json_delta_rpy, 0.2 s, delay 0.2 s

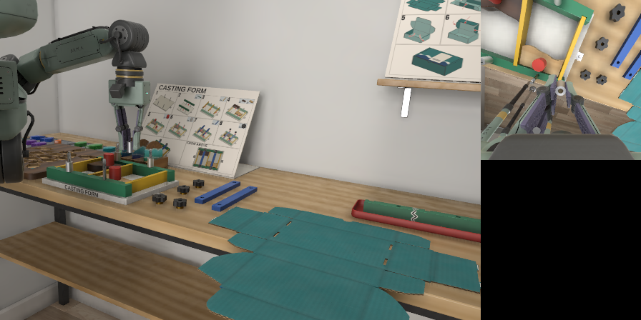R 516 -80 993, 1 -1 -100, 34 -94 1, 15. Base. Camera -207 -740 1173, 87 44 -22, 46 -89 6

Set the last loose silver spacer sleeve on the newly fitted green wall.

{"arm": {"position": {"x": -7.7, "y": 14.7, "z": -5.5}, "grip": 0.00}}
